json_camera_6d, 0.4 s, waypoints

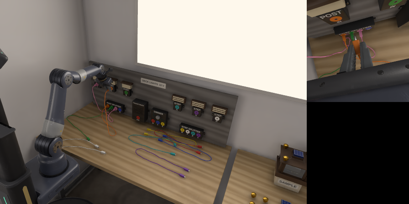R -333 -97 1711, 16 57 81, 91 24 -35, 12. Base. Camera 1037, 4 -87 -49
{"arm": {"position": [-0.333, -0.097, 1.711], "rotation": [0.391, -0.789, 0.473, 0.905, 0.238, -0.352], "gripper": 0.012}, "base": [0.000, 0.000, 0.000]}

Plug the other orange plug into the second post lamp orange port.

{"arm": {"position": [-0.324, -0.111, 1.730], "rotation": [0.423, -0.780, 0.460, 0.888, 0.256, -0.382], "gripper": 0.000}, "base": [0.000, 0.000, 0.000]}
